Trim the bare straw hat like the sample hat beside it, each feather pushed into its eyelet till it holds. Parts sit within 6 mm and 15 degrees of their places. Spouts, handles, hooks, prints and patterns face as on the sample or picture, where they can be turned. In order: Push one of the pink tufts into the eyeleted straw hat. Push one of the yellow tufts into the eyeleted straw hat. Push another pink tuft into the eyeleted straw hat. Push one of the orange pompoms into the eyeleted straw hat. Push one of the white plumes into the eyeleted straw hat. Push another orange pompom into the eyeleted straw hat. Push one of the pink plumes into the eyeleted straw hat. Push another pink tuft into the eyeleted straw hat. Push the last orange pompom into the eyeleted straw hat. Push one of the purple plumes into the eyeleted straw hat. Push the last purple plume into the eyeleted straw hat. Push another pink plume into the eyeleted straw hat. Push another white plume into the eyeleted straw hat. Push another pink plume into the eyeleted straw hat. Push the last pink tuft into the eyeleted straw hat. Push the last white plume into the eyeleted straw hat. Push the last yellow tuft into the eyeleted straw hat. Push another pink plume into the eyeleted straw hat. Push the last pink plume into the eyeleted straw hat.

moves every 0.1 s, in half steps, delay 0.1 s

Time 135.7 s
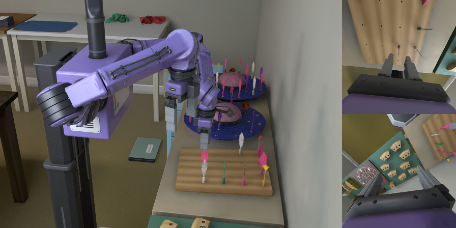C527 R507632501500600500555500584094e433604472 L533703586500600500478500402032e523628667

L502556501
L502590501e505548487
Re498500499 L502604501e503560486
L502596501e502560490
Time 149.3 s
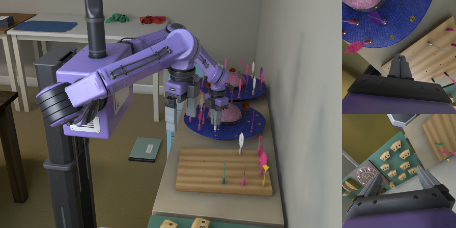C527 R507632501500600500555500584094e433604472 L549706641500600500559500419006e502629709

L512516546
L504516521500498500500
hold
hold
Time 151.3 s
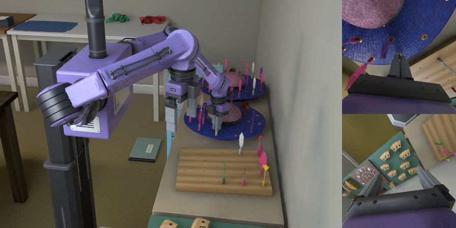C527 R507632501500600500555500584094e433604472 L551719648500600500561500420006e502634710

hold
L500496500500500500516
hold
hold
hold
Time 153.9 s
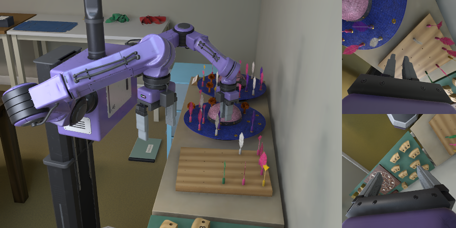C527 R484632485500600500571500571094e403604473 L558696621500600500543500410022e522627692

R499500502 B500500448
B500500463
B500500482
R504500501
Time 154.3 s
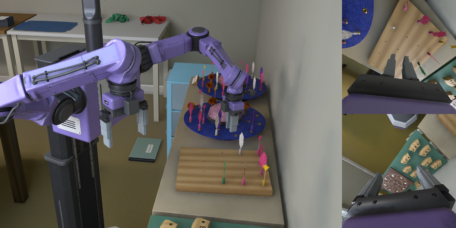C527 R468632478500600500580500561094e388604476 L560695602500600500530500405022e532627680

R505498504 L500500504
hold
L499500502
hold
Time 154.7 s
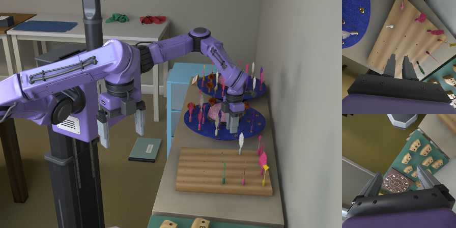C527 R469632479500600500580500561094e389604476 L560696603500600500530500405022e531627681

hold
hold
hold
L518502499500494500510
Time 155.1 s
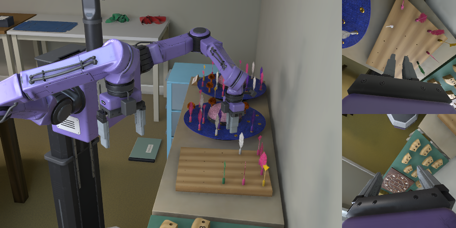C527 R469632478500600500580500561094e389604476 L560696603500600500530500405022e531627681

L538506496500488500500
L566510492500478500500
L586514489500470500500
L607516487500462500500
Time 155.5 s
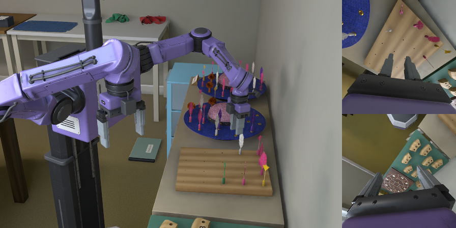C527 R469632478500600500580500561094e389604476 L568697602500600500540500408032e533626676

L616518486500458500500
L607518487501460498500e526512435
L591520489501466498500
L561522492499476497500
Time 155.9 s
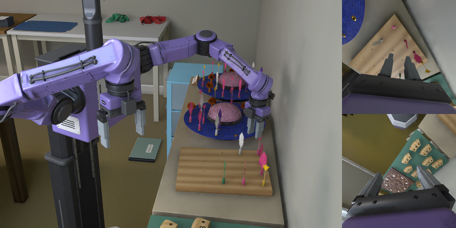C527 R469632478500600500580500561094e389604476 L587700599499600500561501420032e538627666

L538524496
L518518499499494497500
hold
hold
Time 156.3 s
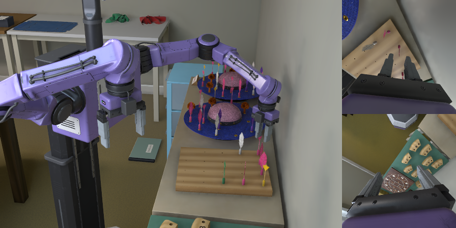C527 R469632478500600500580500561094e389604476 L591703599500600500564500423032e539629662

hold
L500528500
L500556500
L500590500
L502604501
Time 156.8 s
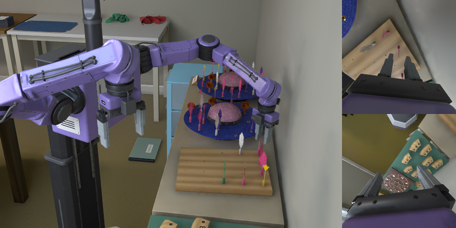C527 R468632478500600500580500561094e389604476 L590708599500600500564500423032e539631661

L502598501
Re498500499 L500578500500500500494e504538484
L500550500
L500526500
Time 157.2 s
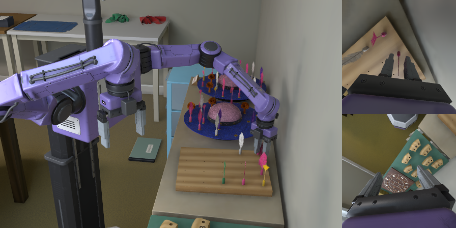C527 R469632478500600500580500561094e389604476 L591723599500600500564500423026e540638658

hold
hold
L500500500
L500500500500500500474
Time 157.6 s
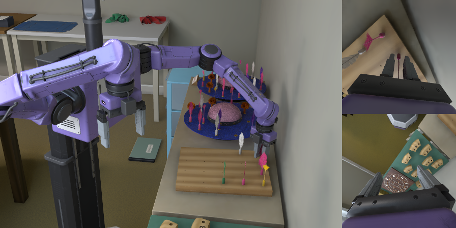C527 R469632478500600500580500561094e389604476 L591726599500600500564500423026e540638657

hold
hold
hold
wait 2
L500484500
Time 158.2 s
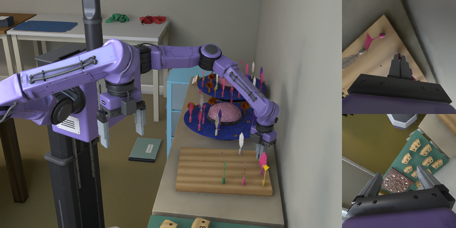C527 R469632478500600500580500561094e389604476 L591726599500600500564500423006e540638657

L499466502
L499440508
L500418517
L501396530
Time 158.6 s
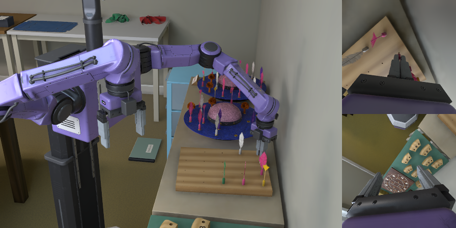C527 R469632478500600500580500561094e389604476 L591718600500600500564500423006e540635660

L501380541e484458552
L502376555
L502380565
L504406588
